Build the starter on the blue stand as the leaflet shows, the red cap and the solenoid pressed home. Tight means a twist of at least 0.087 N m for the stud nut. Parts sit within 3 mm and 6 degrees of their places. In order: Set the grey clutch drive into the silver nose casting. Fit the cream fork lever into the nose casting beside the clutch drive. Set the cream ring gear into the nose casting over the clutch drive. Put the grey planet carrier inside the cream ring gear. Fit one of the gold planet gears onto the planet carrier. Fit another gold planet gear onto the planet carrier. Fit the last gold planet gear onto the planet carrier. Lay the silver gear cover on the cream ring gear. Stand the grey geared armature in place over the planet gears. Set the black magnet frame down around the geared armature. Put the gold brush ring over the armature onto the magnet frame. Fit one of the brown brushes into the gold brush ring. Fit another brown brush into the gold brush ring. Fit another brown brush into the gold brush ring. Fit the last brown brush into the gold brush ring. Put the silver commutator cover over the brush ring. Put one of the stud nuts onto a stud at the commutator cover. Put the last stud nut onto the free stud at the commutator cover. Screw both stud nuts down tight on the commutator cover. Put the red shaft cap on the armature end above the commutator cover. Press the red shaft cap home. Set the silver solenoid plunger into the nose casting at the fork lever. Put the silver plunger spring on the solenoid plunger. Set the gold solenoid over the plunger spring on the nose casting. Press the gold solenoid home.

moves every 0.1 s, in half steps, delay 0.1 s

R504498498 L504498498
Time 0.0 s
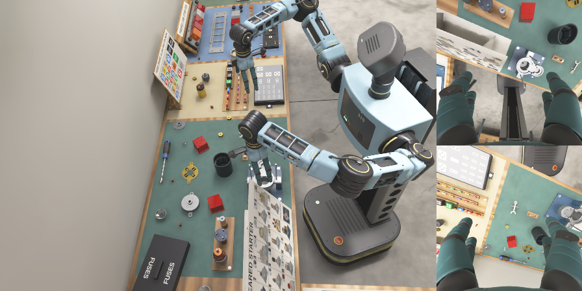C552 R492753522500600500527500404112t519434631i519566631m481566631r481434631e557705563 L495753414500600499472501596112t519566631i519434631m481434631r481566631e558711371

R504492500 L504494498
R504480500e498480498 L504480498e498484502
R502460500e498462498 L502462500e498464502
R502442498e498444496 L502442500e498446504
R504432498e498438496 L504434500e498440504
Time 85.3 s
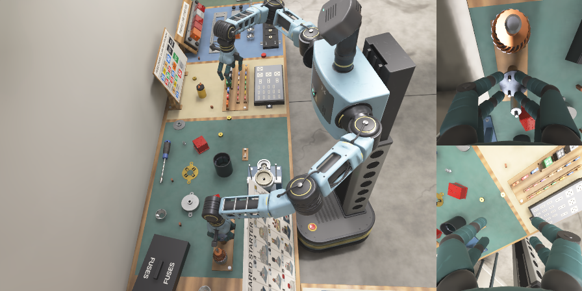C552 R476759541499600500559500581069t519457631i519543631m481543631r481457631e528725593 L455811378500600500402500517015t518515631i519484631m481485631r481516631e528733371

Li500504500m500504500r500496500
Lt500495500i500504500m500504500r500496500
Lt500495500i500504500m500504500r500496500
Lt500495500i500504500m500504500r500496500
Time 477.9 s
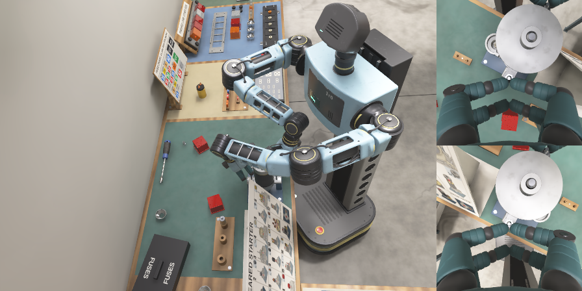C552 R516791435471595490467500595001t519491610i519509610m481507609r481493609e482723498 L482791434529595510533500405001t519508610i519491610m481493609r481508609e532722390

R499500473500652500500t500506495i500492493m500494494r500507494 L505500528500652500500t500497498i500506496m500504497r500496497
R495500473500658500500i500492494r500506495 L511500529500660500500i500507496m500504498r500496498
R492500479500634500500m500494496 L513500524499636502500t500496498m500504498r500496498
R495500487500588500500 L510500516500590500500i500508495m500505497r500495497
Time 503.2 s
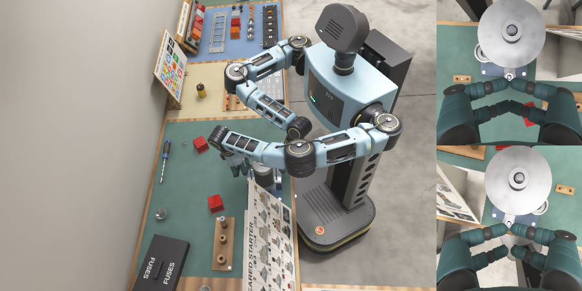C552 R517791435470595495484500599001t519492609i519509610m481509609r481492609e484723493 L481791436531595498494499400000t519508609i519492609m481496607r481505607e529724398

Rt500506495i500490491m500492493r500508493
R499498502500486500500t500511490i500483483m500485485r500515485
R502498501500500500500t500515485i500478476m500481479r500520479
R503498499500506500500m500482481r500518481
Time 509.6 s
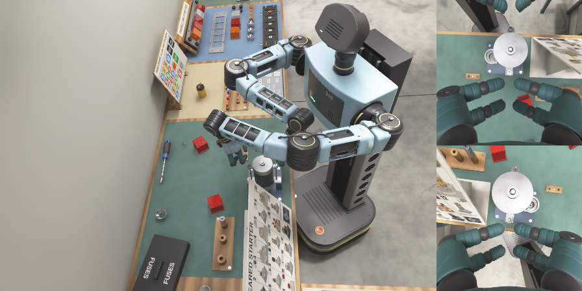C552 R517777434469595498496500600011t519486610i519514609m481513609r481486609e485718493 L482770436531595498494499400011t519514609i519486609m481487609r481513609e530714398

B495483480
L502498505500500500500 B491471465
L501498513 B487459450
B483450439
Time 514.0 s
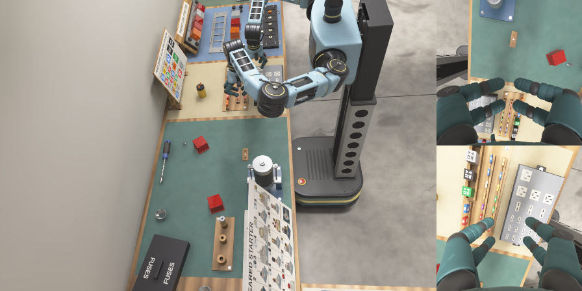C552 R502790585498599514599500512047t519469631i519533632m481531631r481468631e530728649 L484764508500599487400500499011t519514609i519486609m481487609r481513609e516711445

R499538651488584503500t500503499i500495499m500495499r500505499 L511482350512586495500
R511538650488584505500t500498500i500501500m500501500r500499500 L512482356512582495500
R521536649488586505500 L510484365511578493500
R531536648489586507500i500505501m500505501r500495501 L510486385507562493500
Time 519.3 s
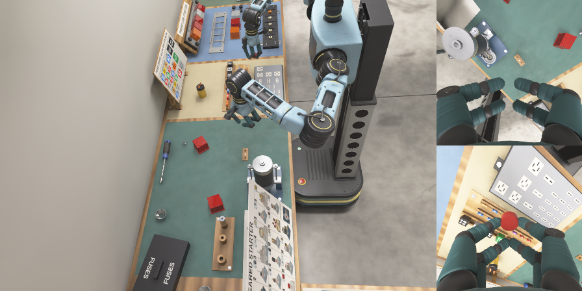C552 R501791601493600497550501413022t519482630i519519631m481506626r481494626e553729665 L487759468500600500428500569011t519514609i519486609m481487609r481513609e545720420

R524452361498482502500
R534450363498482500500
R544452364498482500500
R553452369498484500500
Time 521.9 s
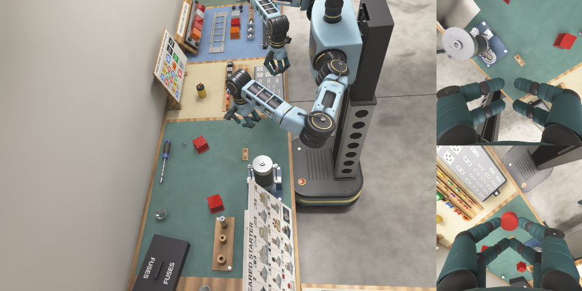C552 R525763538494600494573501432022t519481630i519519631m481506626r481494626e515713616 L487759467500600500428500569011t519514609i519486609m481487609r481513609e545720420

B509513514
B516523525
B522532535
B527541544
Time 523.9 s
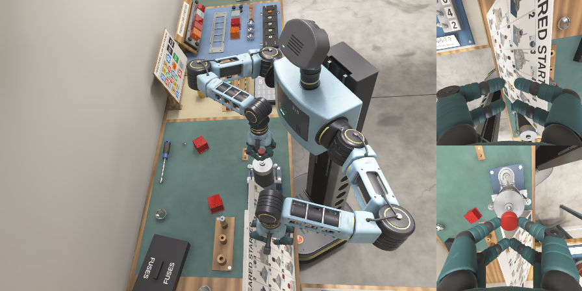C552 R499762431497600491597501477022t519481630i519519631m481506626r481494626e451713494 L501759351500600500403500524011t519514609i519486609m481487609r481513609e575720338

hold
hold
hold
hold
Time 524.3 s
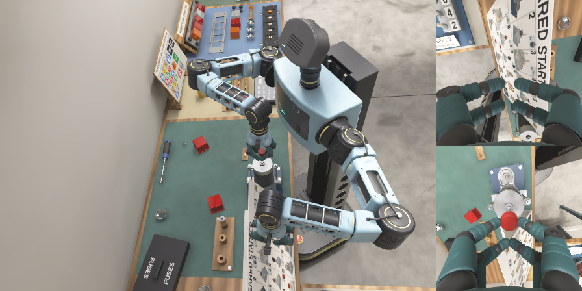C552 R499763431497600492597501477022t519481630i519519631m481506626r481494626e451713494 L501759350500600500403500524011t519514609i519486609m481487609r481513609e575720339

R502502505
R500514504
R501532503
R500546504
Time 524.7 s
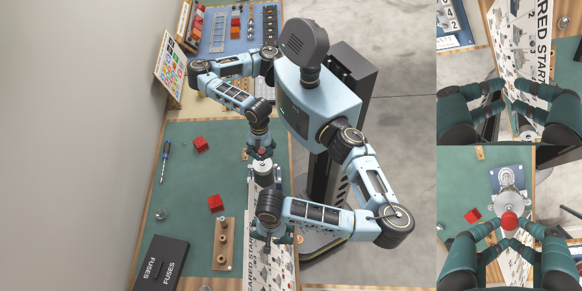C552 R499764431497600492597501477022t519481630i519519631m481506626r481494626e451714494 L501759351500600500403500524011t519514609i519486609m481487609r481513609e575720339

R499554506498500499500
R499550506
R499542506
R500526504
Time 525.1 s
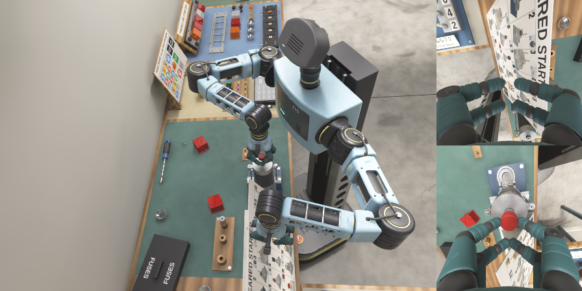C552 R498772431498600491597500477022t519481630i519519631m481506626r481494626e450717495 L501759351500600500403500524011t519514609i519486609m481487609r481513609e575720339

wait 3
R501500503
hold
R501502503
R502506501
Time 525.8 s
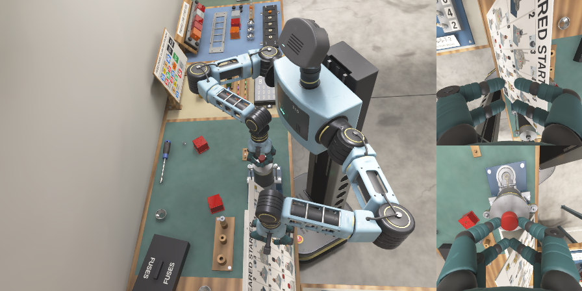C552 R498774431498600491597500477022t519481630i519519631m481506626r481494626e450719495 L501759351500600500403500524011t519514609i519486609m481487609r481513609e575720339

R501508498
R501510498
R501510498
R500512500
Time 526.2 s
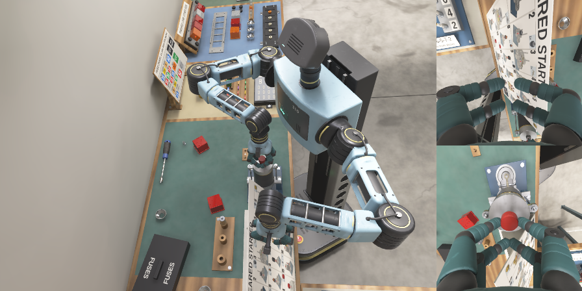C552 R498775431498600491597500477022t519481630i519519631m481506626r481494626e450719494 L501759351500600500403500524011t519514609i519486609m481487609r481513609e575720339

R502512501
R501512503
R501512503
R501512503
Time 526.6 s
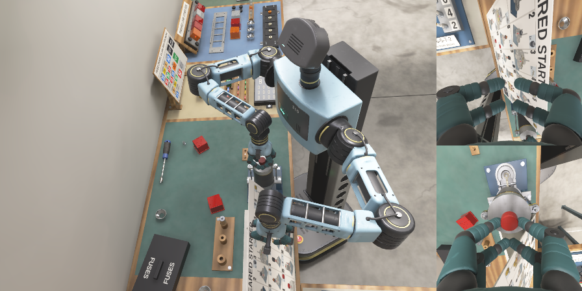C552 R498778431498600491597500477022t519481630i519519631m481506626r481494626e450721494 L501759351500600500403500524011t519514609i519486609m481487609r481513609e575720339

R501510503t500514495i500475489
hold
hold
hold
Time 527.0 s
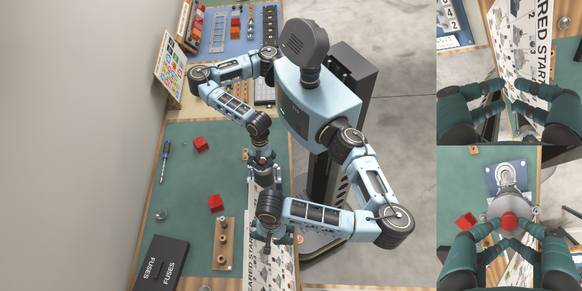C552 R498779431498600491597500477022t519481630i519519631m481506626r481494626e450721494 L501759351500600500403500524011t519514609i519486609m481487609r481513609e575720339

Rt500511497i500481493m500493497r500507497
Rt500504499i500493498m500498499r500502499
Rt500499500i500501500m500501500r500499500
Rt500497500i500503500m500503500r500497500
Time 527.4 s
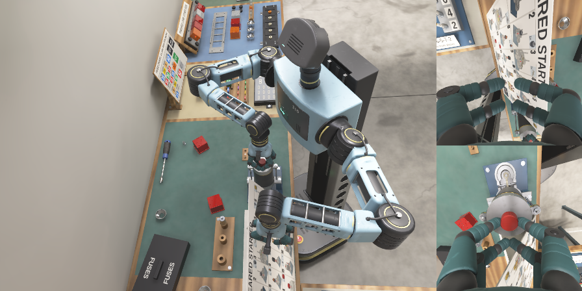C552 R498779431498600491597500477022t519481631i519519631m481506627r481494627e450721494 L501759351500600500403500524011t519514609i519486609m481487609r481513609e575720339

Rt500495500i500505500m500505500r500495500
Rt500494500i500505500m500512503r500488503
Rt500496500i500503500m500513503r500486503
Rt500499500m500512503r500488503
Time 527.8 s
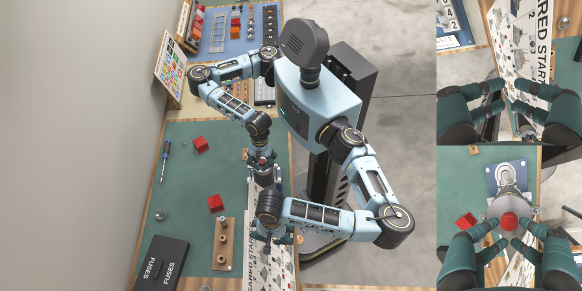C552 R498779431498600491597500477032t519476631i519524631m481511627r481489627e450721494 L501759351500600500403500524011t519514609i519486609m481487609r481513609e575720339

R501498503m500508502r500492502
R501490503r500495502
R501480503m500503501r500497501
R501474503495500502500
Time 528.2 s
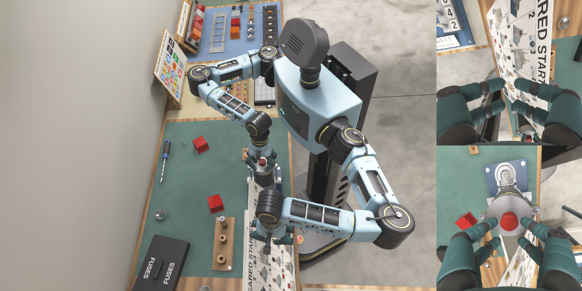C552 R498779431498600491597500477034t519475631i519525631m481523630r481477631e450721494 L501759351500600500403500524011t519514609i519486609m481487609r481513609e575720339

R503472503490500502500
R503480503490500502500r500499500
hold
hold
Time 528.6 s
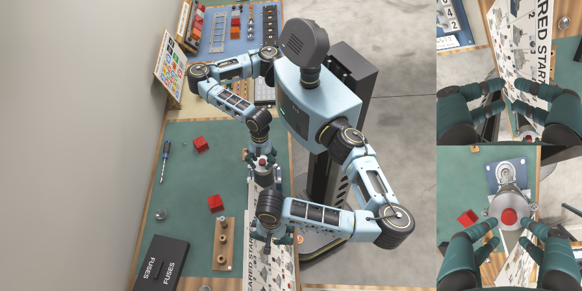C552 R498775431497599487597500477034t519475631i519525631m481524631r481475631e450719495 L501759351500600500403500524011t519514609i519486609m481487609r481513609e575720339

hold
hold
Rt500504500i500495500m500495500r500505500
R499498502
Rt500504500i500495500r500505500
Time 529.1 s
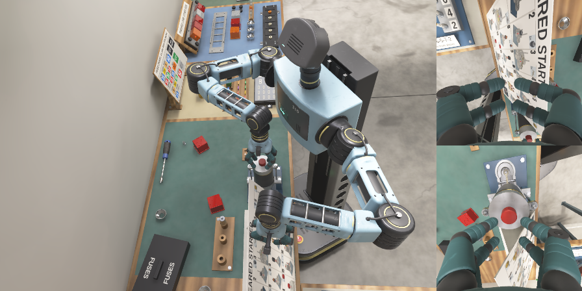C552 R498775431497599486597500477033t519476631i519525631m481524631r481476631e450719495 L501759351500600500403500524011t519514609i519486609m481487609r481513609e575720339

Rt500504500i500495500m500495500r500505500
Rt500504500i500495500m500496500r500505500
Rt500504500i500495500m500496500r500505500
Rt500504500i500495500m500496500r500505500
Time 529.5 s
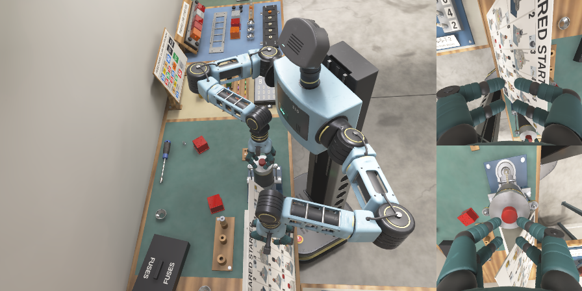C552 R498774430497599486597500477021t519481631i519519631m481518631r481482631e450719496 L501759351500600500403500524011t519514609i519486609m481487609r481513609e575720339

Rt500504500i500495500m500496500r500505500
R501502503t500504500i500495500m500496500r500505500
R502504501t500504500i500495500m500496500r500504500
R502508501t500504500m500496500r500503500
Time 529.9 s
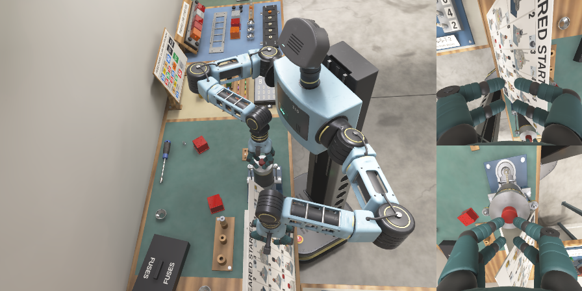C552 R498775430497599486597500477010t519486631i519512631m481513631r481488631e450719495 L501759351500600500403500524011t519514609i519486609m481487609r481513609e575720339

R501510503t500500501m500499500
R501512503t500509496i500485493m500486493r500515493
R500512504t500518491i500472484m500473485r500528484
R501514503t500520489i500470480m500470481r500530480
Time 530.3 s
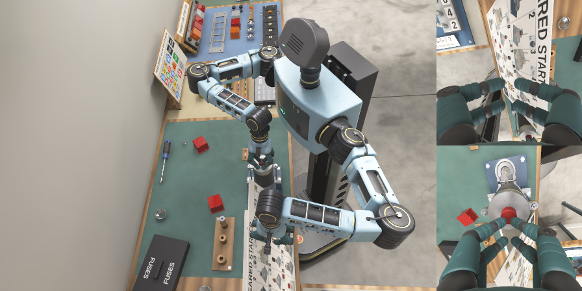C552 R498775430497599486597500477002t519489630i519508630m481509630r481492630e450720495 L501759351500600500403500524011t519514609i519486609m481487609r481513609e575720339

R501514503t500516491i500475483m500474483r500526482
R501518503
R501520503t500497503i500507503m500504502r500495502
R501522503t500503499i500493497m500492496r500509496
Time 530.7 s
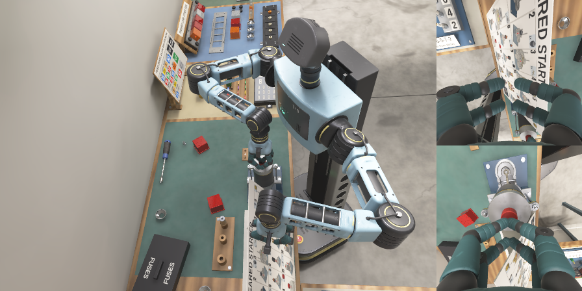C552 R498776430496599487597500477000t519493628i519503628m481505629r481496629e450720495 L501759351500600500403500524011t519514609i519486609m481487609r481513609e575720339

R501524503t500512494i500480488m500478487r500522486
Rt500520488i500469477m500466475r500534474
Rt500522487i500468475m500465473r500535472
Rt500524485i500465470m500463468r500538467
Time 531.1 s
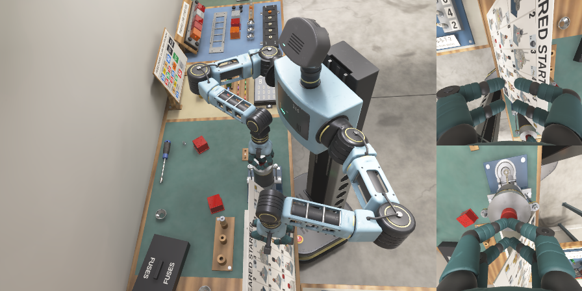C552 R498777430496599488597501477000t518493627i519503627m481505629r481495629e450720495 L501759351500600500403500524011t519514609i519486609m481487609r481513609e575720339

Rt500525484i500464468m500462465r500539464
Rt500526483i500463467m500461464r500539463
Ri500463466m500461463r500539462
R501512503500500500500t500523486i500466472m500464469r500536468
R501492503505500498500t500507496i500485490m500483488r500517487
R501482503508498497500t500488503i500513502m500510500r500489500
Rt500480504i500524504m500521502r500478502
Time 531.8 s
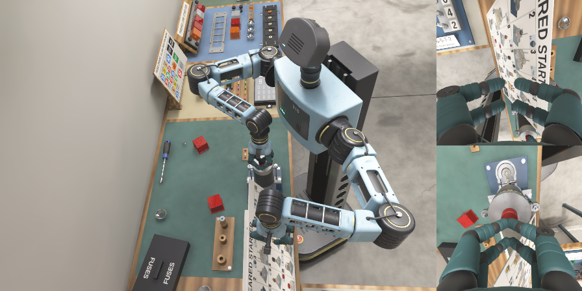C552 R498777430497599489597501477000t518493627i519503627m481505629r481496629e450720494 L501759351500600500403500524011t519514609i519486609m481487609r481513609e575720339

R503484503
hold
hold
hold
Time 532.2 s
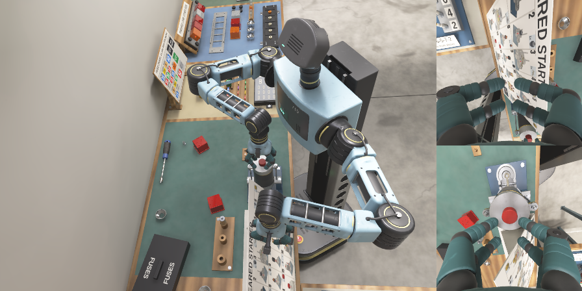C552 R498774430498600492597500478033t518474631i519524631m481523630r481476631e451719494 L501759351500600500403500524011t519514609i519486609m481487609r481513609e575720339

R501504503
R501510503
R501516503
R501518503
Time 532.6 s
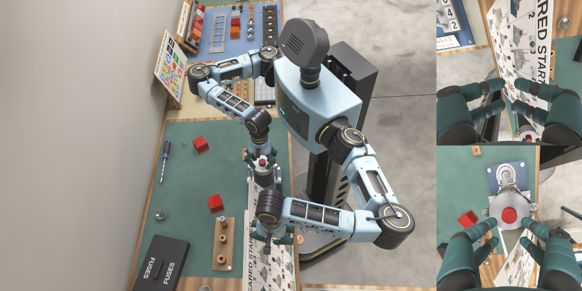C552 R498775430498600492597500478037t518473631i519526631m481526631r481474631e450719494 L501759351500600500403500524011t519514609i519486609m481487609r481513609e575720339

R501518503
R501518503
R501514503
hold
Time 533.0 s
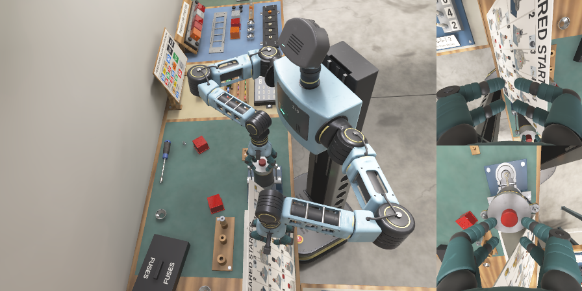C552 R498778430498600492597500478037t518473631i519526631m481526631r481474631e450721493 L501759351500600500403500524011t519514609i519486609m481487609r481513609e575720339

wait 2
R501500503
hold
Rt500506500i500495500m500495500r500504500
Rt500510500i500490500m500491500
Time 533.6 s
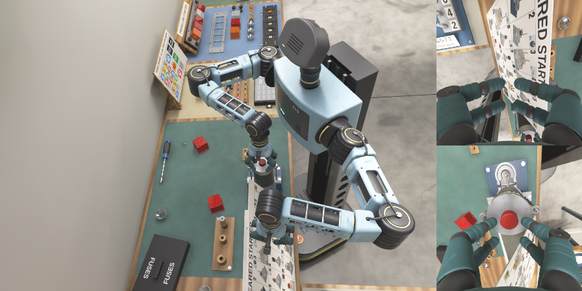C552 R498779430498600492597500478036t518474631i519526631m481526631r481474631e450721493 L501759351500600500403500524011t519514609i519486609m481487609r481513609e575720339

Rt500505500i500494500m500496500r500504500
Rt500505500i500496500m500496500r500504500
Rt500499500i500501500m500497500r500504500
Rr500504500
